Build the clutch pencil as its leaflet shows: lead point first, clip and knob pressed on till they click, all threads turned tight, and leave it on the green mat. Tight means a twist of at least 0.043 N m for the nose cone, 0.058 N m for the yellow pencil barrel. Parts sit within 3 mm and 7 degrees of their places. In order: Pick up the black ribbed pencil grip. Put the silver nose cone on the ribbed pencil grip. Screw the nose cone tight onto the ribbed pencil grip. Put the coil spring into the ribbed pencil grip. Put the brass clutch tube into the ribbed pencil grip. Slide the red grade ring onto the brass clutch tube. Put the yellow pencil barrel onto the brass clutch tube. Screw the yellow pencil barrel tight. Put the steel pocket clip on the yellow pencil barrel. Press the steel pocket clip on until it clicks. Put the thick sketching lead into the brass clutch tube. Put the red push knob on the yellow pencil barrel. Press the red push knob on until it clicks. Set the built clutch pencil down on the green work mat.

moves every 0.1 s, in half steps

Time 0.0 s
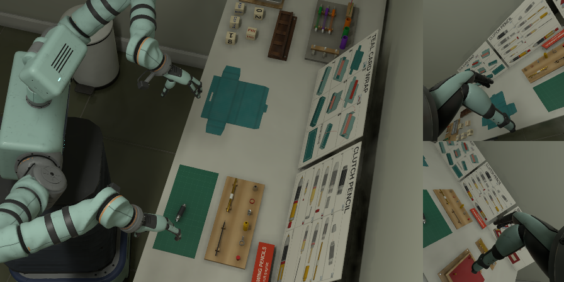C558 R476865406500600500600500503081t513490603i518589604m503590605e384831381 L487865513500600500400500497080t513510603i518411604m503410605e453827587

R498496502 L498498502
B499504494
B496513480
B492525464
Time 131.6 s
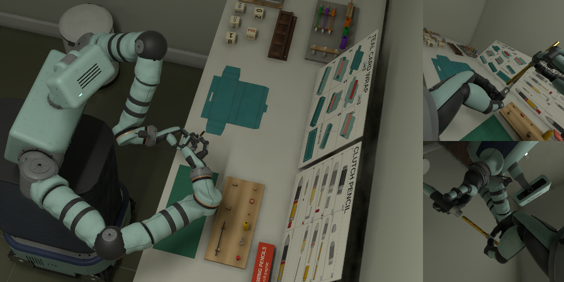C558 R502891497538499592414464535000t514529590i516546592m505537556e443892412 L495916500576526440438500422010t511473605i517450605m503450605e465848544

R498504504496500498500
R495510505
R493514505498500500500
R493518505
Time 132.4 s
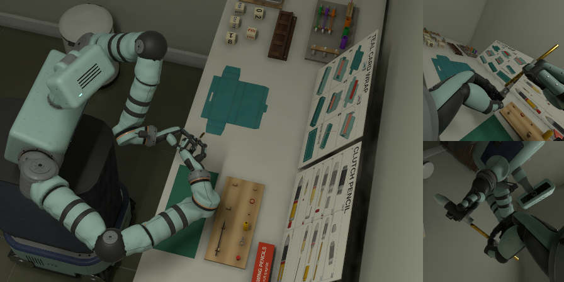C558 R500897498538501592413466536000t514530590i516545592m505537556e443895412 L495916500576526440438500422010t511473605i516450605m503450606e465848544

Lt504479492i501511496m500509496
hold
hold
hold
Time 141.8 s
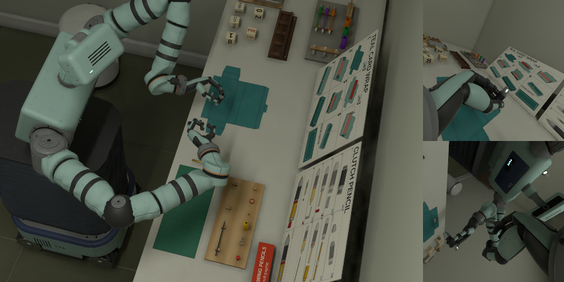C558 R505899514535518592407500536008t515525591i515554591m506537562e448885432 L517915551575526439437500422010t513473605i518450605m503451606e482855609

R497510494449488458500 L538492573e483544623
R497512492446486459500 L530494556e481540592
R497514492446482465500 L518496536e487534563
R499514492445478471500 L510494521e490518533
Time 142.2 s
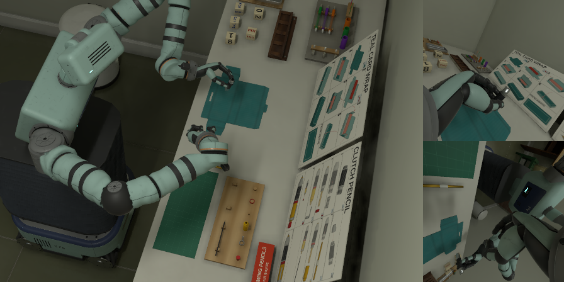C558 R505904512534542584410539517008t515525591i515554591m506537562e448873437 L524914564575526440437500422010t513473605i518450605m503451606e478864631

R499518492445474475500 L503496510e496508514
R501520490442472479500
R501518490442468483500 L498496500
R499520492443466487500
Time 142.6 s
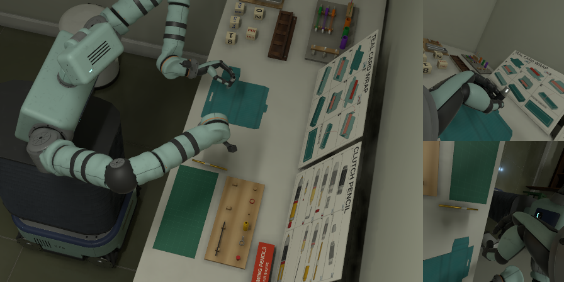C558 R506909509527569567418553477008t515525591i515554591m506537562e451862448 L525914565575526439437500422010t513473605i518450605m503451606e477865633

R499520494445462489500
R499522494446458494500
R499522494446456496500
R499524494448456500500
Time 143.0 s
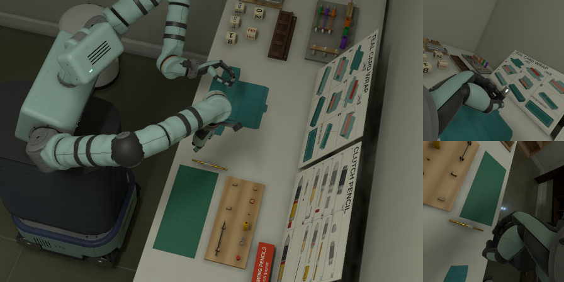C558 R506915506515590540436540435008t515524591i515554591m506537562e454855464 L525914565575526439437500422010t513473605i518450605m503451606e477865633

R499524494451454504500
R499526494455452507500 L498496498
R499538494459456507500
R499550494465462508500
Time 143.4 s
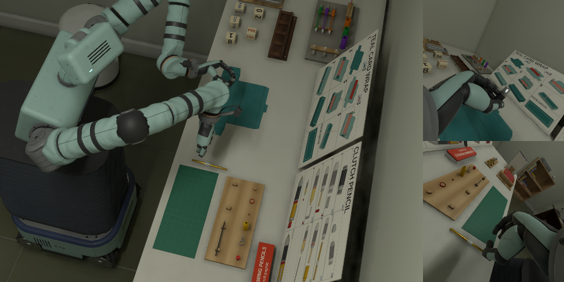C558 R507922504503599510463511408008t515524591i515554591m506537562e456854480 L525914565575526439437500422010t513473605i518450605m503451606e477865633

R496556496477476505500
R496556498
R496542500498498500500
R496522500
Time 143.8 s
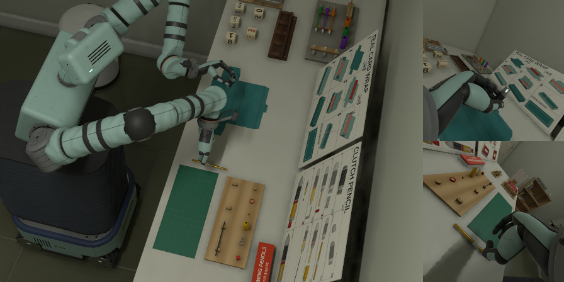C558 R507934503500600500473500404008t515524591i515554591m506537562e459860484 L525914565575526439437500422010t513473605i518450605m503451606e477865633

R496508500 L496496500
R496502500
hold
hold
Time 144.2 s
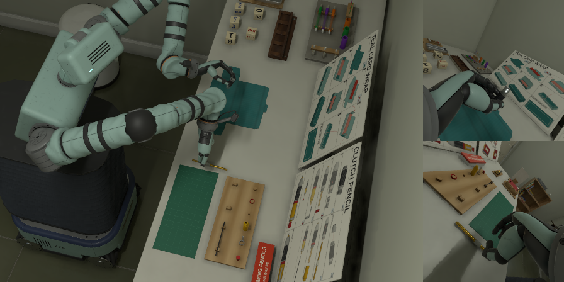C558 R506935503500600500473500404008t515524591i515554591m506537562e460861484 L525914565575526439437500422010t513473605i518450605m503451606e477865633

hold
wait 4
R496496496 L496496496
hold
hold
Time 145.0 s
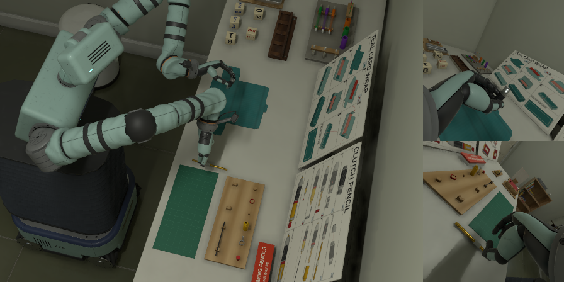C558 R506935503500600500473500404008t515524591i515554591m506537562e459861484 L525914565575526439437500422010t513473605i518450605m503451606e477865633

hold
R498506500
R500516500500502500500
R500528498
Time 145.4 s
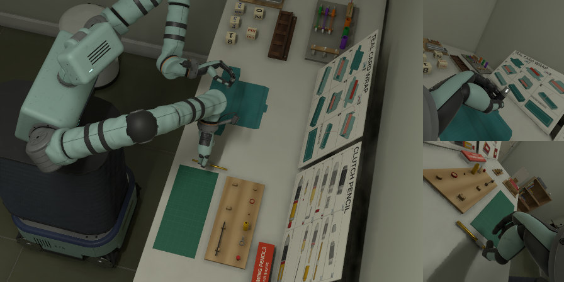C558 R507937503500600500472500404008t515524591i515554591m506537562e460862484 L525914565575526439437500422010t513473605i518450605m503451606e477865633

R500538498502502498500
R500536500502504498500
R500528500
R498520498 Lt501479491
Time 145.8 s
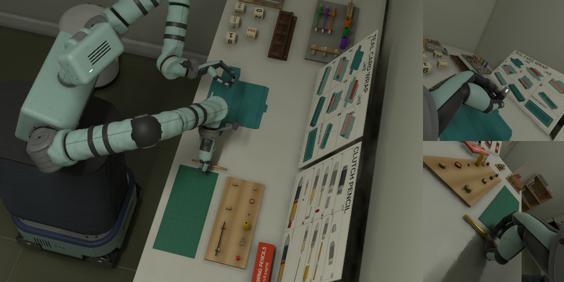C558 R507945503500600501470501404008t515524591i515554591m506537562e463868484 L525914565575526439437500422010t513473605i518450605m503451606e477865633

R496512498
R496504500
R498502500i499501501
hold
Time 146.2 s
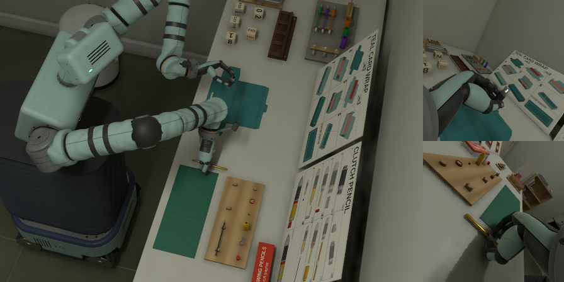C558 R507947503500600500470500404008t515524591i515554591m506537562e463869484 L525914565575526439437500422010t512473605i518450605m503450606e477865633

hold
Rt500503500i500499501
Rt500505500i500496501
hold
Ri500496501
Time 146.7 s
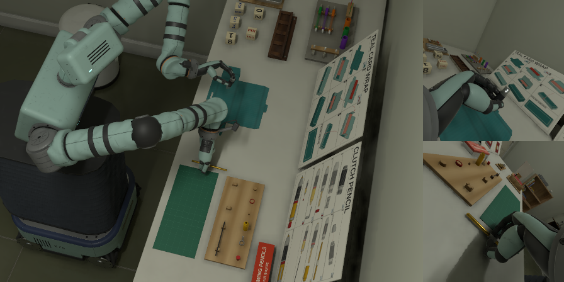C558 R507947503500600500470500404004t515528591i515552591m506537562e463869484 L525914565575526439437500422010t512473605i518450605m503450606e477865633

Ri501496501
Rt500501500i501496501
Rt500502500i501495501
Rt500499499i500500499
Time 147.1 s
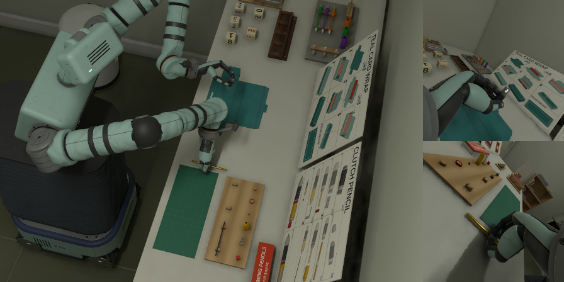C558 R507947503500600500470500404000t515529591i516548592m506537562e463869484 L525914565575526439437500422010t512473605i518450605m503450606e477865633

Rt500502498i500498498m500500498
Rm500500497
Rt501504499i500497500
Ri500497500m500500497
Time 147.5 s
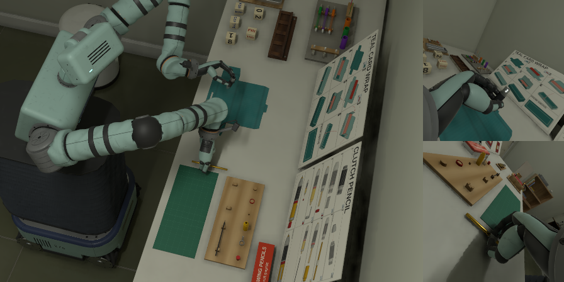C558 R508947503500600500470500404000t515529590i516548590m506537560e463869484 L525914565575526439437500422010t512473605i518450605m503450606e477865633

R496500500m500500497
hold
Rm500500497
R496500500
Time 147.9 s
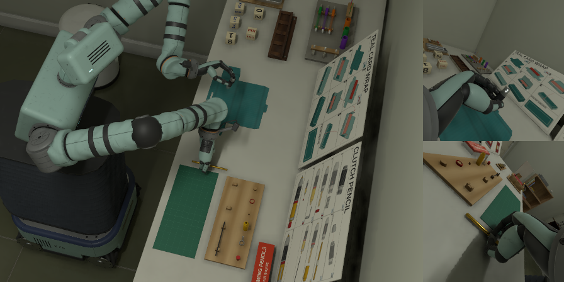C558 R507947503500600500471501404000t515530590i516547591m506537557e463869484 L525914565575526439437500422010t512473605i518450605m503450606e477865633

R496496498
R494490497
R494480497500500500500
R494472497i501496498m500501499
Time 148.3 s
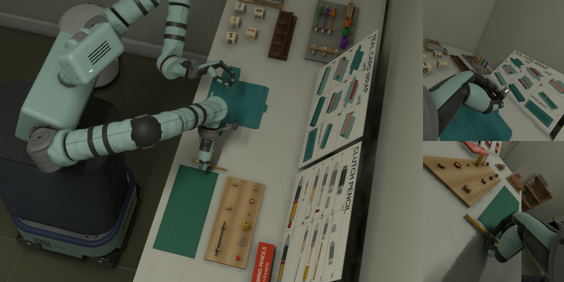C558 R507944503500600500471500404000t515530590i515548592m506537555e462867484 L525914565575526439437500422010t512473605i518450605m503450606e477865633

R496462498
R496456498
R498462498
R498474500
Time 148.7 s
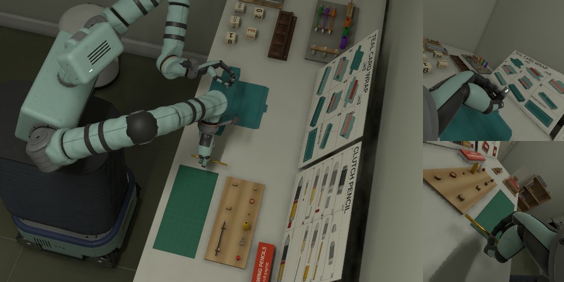C558 R507937502500600501471501404000t515530590i516547591m506538554e460862484 L525914565575526439437500422010t512473605i518450605m503450606e477865633

R498486500
hold
R496496498
hold
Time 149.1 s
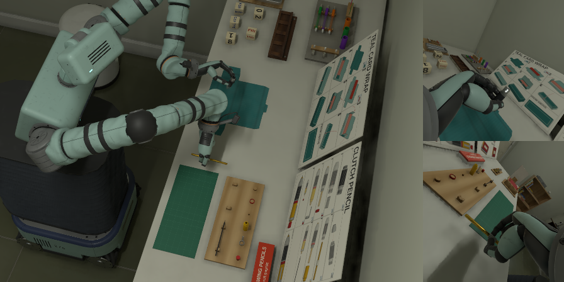C558 R507936502500600500471500404000t515530590i516547591m506538554e460861484 L525914565575526439437500422010t512473605i518450605m503450606e477865633

hold
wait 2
R496492498506506499500 Lt502479493m501510495
R496482496514514498500
R495472491523524495500
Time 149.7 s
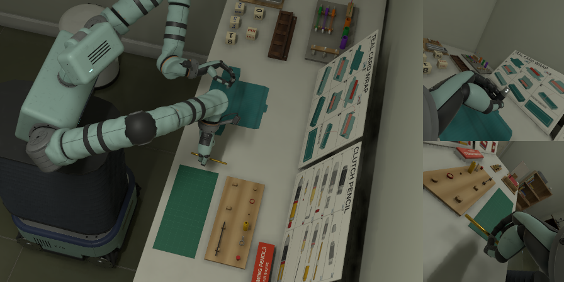C558 R507934502501600505466505406000t515530590i516547591m506538554e459861481 L525914565575526439437500422010t512473605i518450605m504451605e477865633

R493464489531532494500
R491460487535534494500
R491460487535534494500
R493462489535534496500
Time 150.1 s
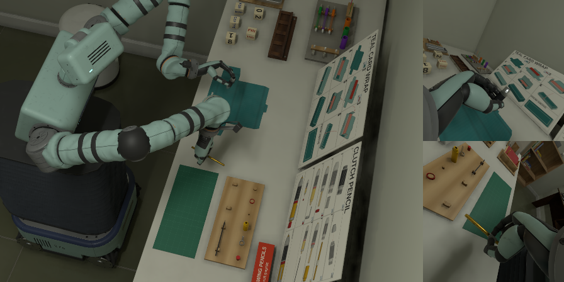C558 R506926501510595528445529422000t515530590i516547591m506538554e456858466 L525914565575526439437500422010t512473605i518450605m504451605e477865633

R493462489536534498500
R493462489538534502500
R493462489538532504500
R493464489538530504500
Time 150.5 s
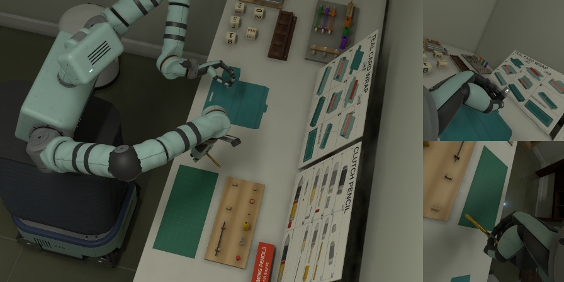C558 R506918500520584550428547449000t515530590i516547591m506538554e452860452 L525914565575526439437500422010t512473605i518450605m504451605e477865633

R493464491539530507500
R493464491541528509500
R493464491541526509500
R493466491543524511500e481524459
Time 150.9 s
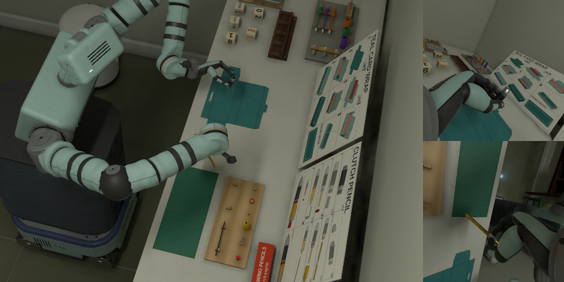C558 R505910498528568568417552482000t515530590i516547591m506538554e447864440 L525914565575526439437500422010t512473605i518450605m504451605e477865633

R493466491543522513500
R495466491543520515500 L495496495
R495464493543518515500 L489496487
R493468493542516517500 L481498474
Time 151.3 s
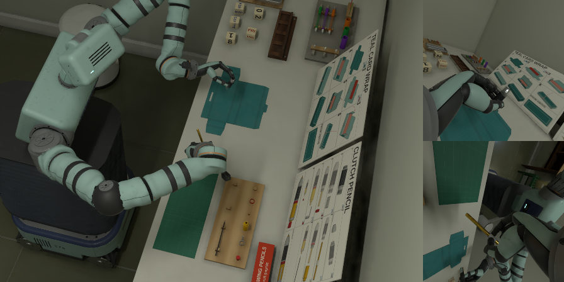C558 R504902497534547581411544512000t515530590i516547591m506538554e443870432 L524914563575526439437500422010t512473605i518450605m504451605e478865631

R493472493542514521500 L474498461
R497476494541512525500 L466502446
R496478496541510527500 L460502433e535494405
R496480498541510527500 L455500422e530492387
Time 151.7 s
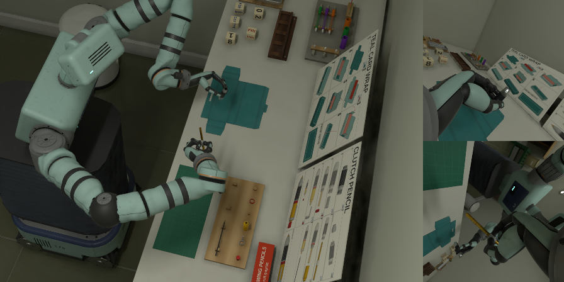C558 R504897496535530589407523529000t515530590i516547591m506538554e441877428 L519915554575526440437500422010t512473605i518450605m504451605e484864617

R494480497541508529500 L450500415e521494376
R494480497541506529500 L446502413e507490370
R496480498541506529500 L446502415
R494480499541508529500 L451500422t503479492
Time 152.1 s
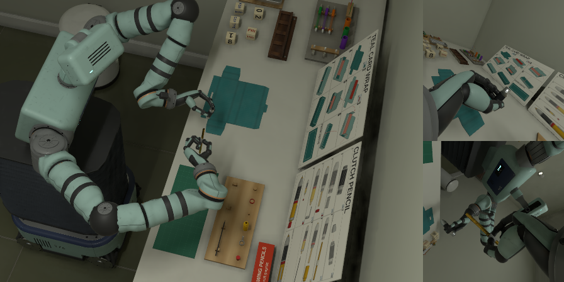C558 R504892495537510593408492537000t515530590i516547591m506538554e440884425 L509915535575526440437500422010t513473605i518450605m504451605e486860588

R493480505539508529500 L456500430
R500482520533506524500 L462500445
R506488537526504517500 L471500458
R508496555515502510500 L481500474
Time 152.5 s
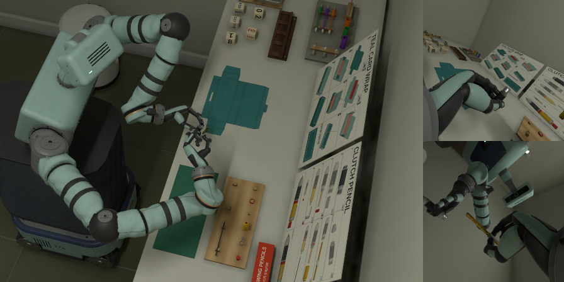C558 R504888498541492591415462535000t515530590i516547591m506538554e440890424 L499916519575526440438500422010t514473605i518450605m504451605e480857570

R511500562e531506526 L488498486
R509502559e531502528 L493498495
R506506551e523506523
R500508532
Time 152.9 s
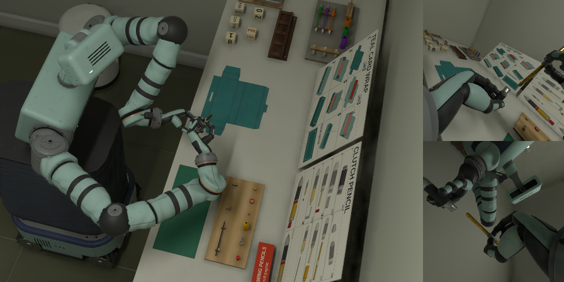C558 R507889510542490590415459535000t515530590i516547591m506538554e446891429 L498916517575526440437500422010t514473605i518450605m504451605e478857567

R496510516
R495506505
hold
hold
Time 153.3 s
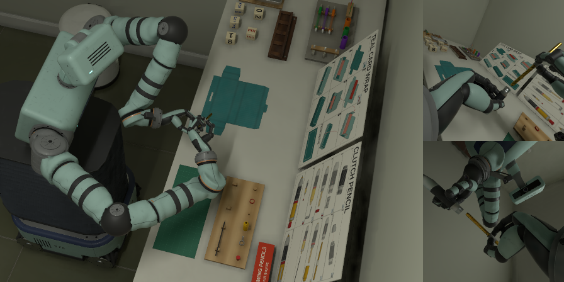C558 R506891512542490590415459535000t515530590i516547591m506538554e446891429 L498916517575526439437500422010t514473605i518450605m504451605e478857567

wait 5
R498496504
R497496506 L497498506
hold
Lt501478491m499509495
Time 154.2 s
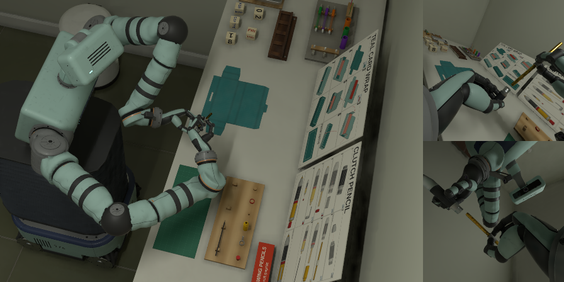C558 R506891512542490590415460535000t515530590i516547591m506538554e446891429 L498916517575526439437500422010t514473605i518450605m504451605e478857567

R498496504
hold
Lt501479492m501508496
R497498506496500498500
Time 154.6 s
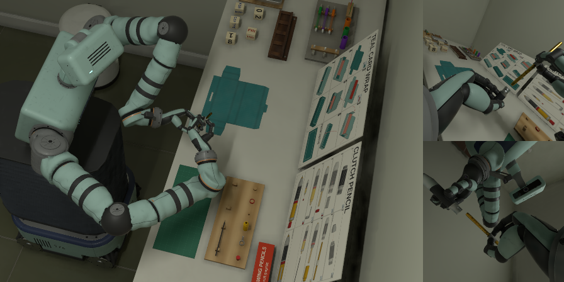C558 R506891513542490590415460535000t515530590i516547591m506538554e446891429 L498916517575526439437500422010t513473605i518450605m502451605e478857567

R499498508492498497500
R499496510487498494500
R498496514485498492500
R497498512489498495500 L498496502
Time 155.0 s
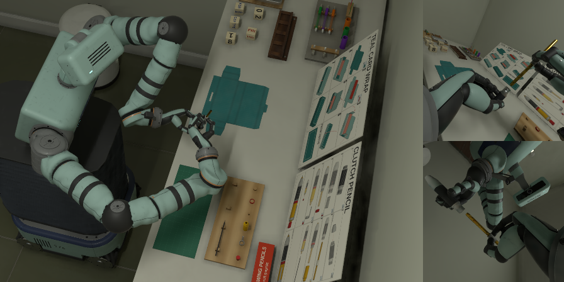C558 R506891514540496591413466537000t515530590i516547591m506538554e447889431 L498916517575526439437500422010t513473605i518450605m504451605e478857567

R497500506494498497500
R498500504
hold
hold
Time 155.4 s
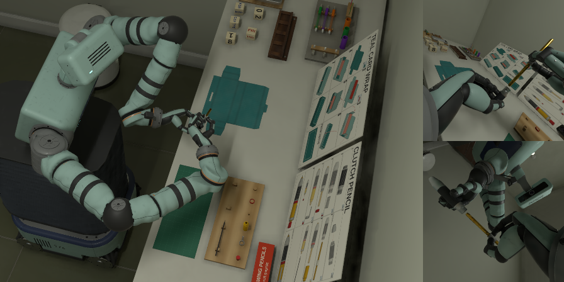C558 R506892515539498592413468537000t515530590i516547591m506538554e447888431 L498916517575526439437500422010t513473605i518450605m504451605e479857567

hold
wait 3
R500498500500500502500 Lt500479492
R502500498500500504500
R502500498500500504500
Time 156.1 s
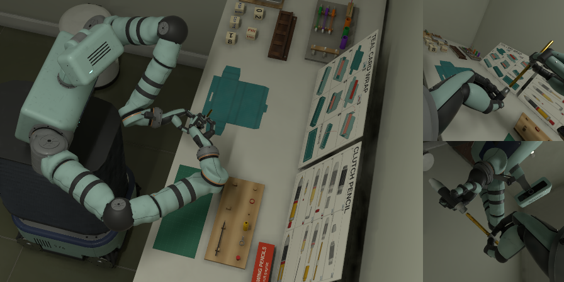C558 R507892515539499592413466537000t515530590i516547591m506538554e448888431 L498916517575526439437500422010t512473605i518450605m504451605e479857567

hold
R496500504
R495502505
R496502504
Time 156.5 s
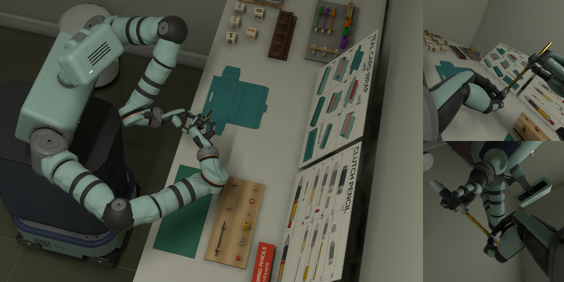C558 R507893515539499592413466537000t515530590i516547591m506538554e448889431 L498916517575526439437500422010t512473605i518450605m504450605e479857567

R496502504
hold
R498498502
hold
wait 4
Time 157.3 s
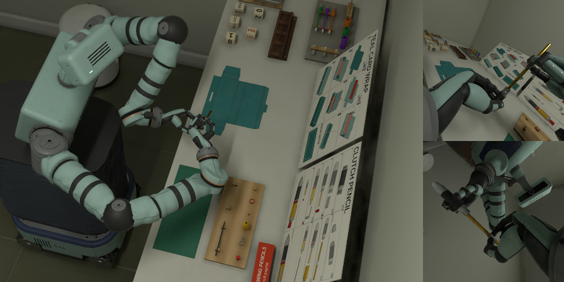C558 R507894515539499592413466537000t515530590i516547591m506538554e448889431 L498916517575526439437500422010t512473605i518450605m504450605e479857567

R494500501502500496500
R490502501505502495500
R492506501504502496500
R492512503
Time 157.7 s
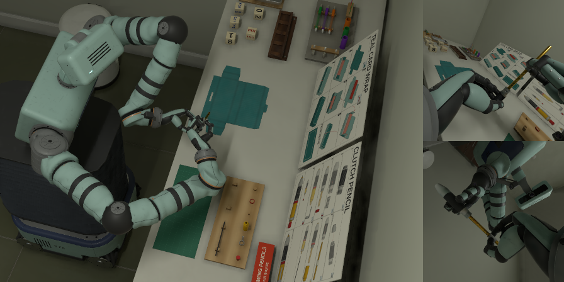C558 R505895514540495591413467537000t515530590i516547591m506538554e447891430 L498916517575526439437500422010t512473605i518450605m504450605e479857567

R491516505
R493514505
R493512505
R495508505
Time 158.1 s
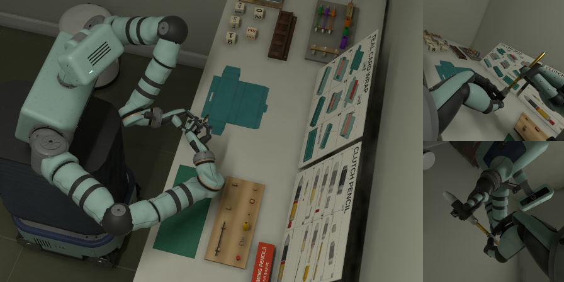C558 R504899515540495591413467537000t515530590i516547591m506538554e447893430 L498916517575526439437500422010t512473605i518450605m504450605e479857567

R496502504
hold
hold
hold
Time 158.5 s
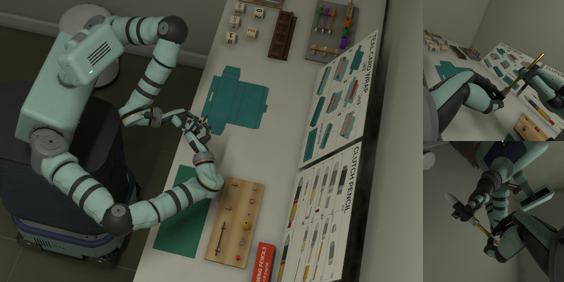C558 R504899515540495591413467537000t515530590i516547591m506538554e447893429 L498916517575526439437500422010t512473605i518450605m504450605e479857567

Lt502479492m500508497
hold
hold
R498502504
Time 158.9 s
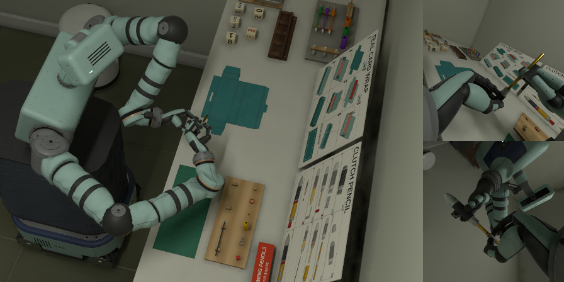C558 R504899515540495591413467537000t515530590i516547591m506538554e447893429 L498916517575526439437500422010t512473605i518450605m503450605e479857567

R498506504
R495510505
R493514505
R493516505
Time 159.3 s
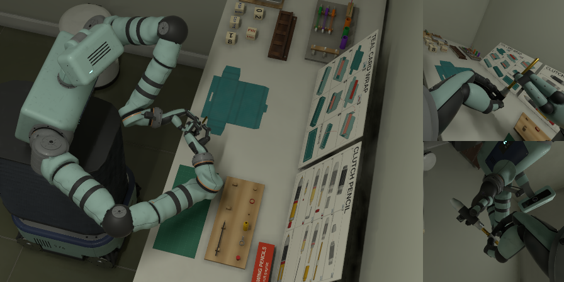C558 R503903516540495591413467537000t515530590i516547591m506538554e447895429 L498916517575526439437500422010t512473605i518450605m503450605e479857567

R493516505
R491516507e504506504
R491514507
R493510505
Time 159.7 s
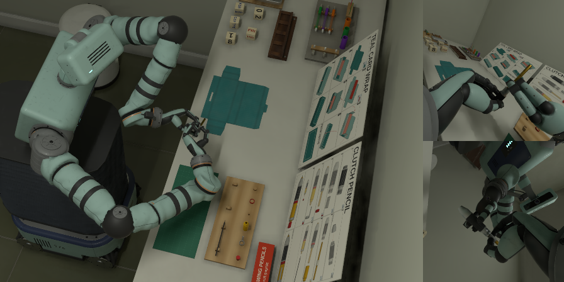C558 R502907516540495591413467537000t515530590i516547591m506538554e447896429 L498916517575526440437500422010t512473605i518450605m503450605e478857567

R496508504
hold
hold
hold
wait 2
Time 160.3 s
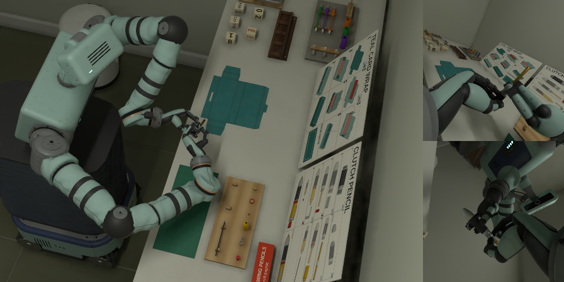C558 R502908517540495591413467537000t515530590i516547591m506538554e447897429 L498916517575526439437500422010t512473605i518450605m503450605e479857567

hold
hold
Rt500501500i500498499
Rt499500500i500499500
Rt500499500i500501500
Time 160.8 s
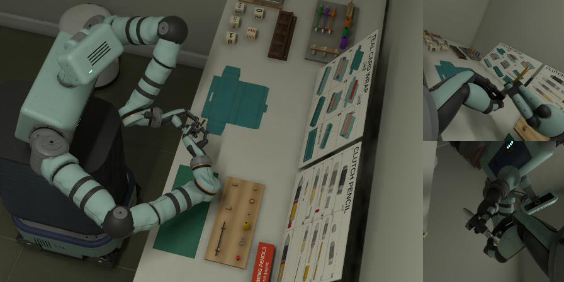C558 R502908517540495591413467537001t515529591i516547591m506538554e447897429 L498916517575526439437500422010t512473605i518450605m503450605e479857567

Rt500498500i500502500
Ri500503500
Rt500497500i500503500
Rt500492501i499508500m500499503
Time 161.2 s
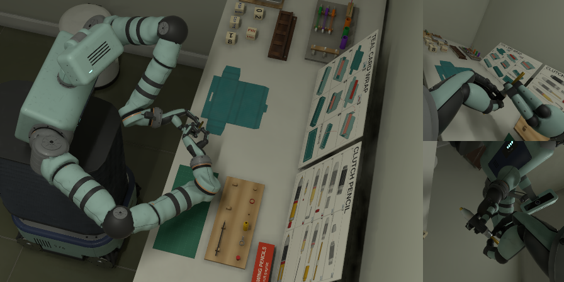C558 R502908517540495591413467537004t515528591i516550592m506538554e447897429 L498916517575526440437500422010t512473605i518450605m503450605e479857567

Rt500494501m500499505
Ri499506500m500500505
Rt499499499m500500505
hold
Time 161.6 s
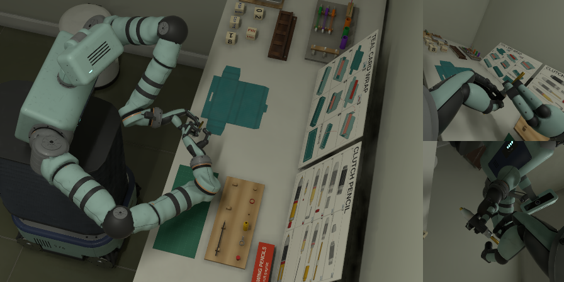C558 R502908517540495591413467537013t515521591i515557592m506537560e447897430 L498916517575526439437500422010t512473605i518450605m503450605e479857567

hold
R496498500
R495498495
R490498485
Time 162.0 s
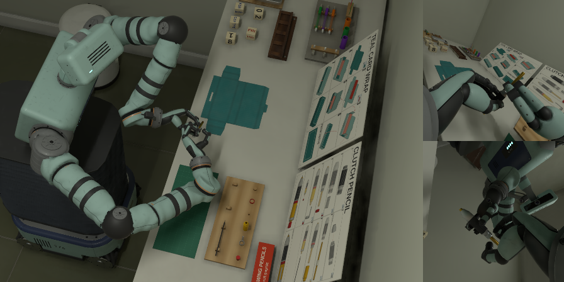C558 R502908516540495591413467537013t514521590i514558592m506537562e446897429 L498916517575526439437500422010t512473605i518450605m503450605e479857567

R485498474 Li499512495
R482498466
R482498466
R485498472
